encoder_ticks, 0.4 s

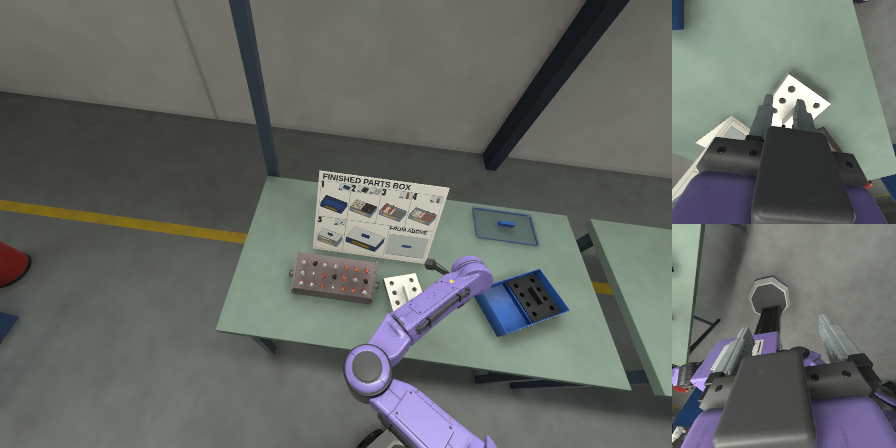R joints 170 41 55 88 34 -159 112, 353 -235 1441, 0 0 -100, 0 -100 0, 94. L joints 127 116 52 111 -69 -114 -51, 327 546 966, -1 1 -100, -100 -2 1, 31. Torso joints 834. Base. Camera -108 539 1795, 33 41 -85, 83 -56 5
3981,2510,2675,3052,2439,244,3317,94,3496,3373,2641,3316,1265,751,1466,31,834,0,0,2048

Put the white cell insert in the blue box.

3981,2510,2675,3052,2439,244,3317,94,3521,3418,2671,3245,1266,710,1183,33,834,0,0,2048
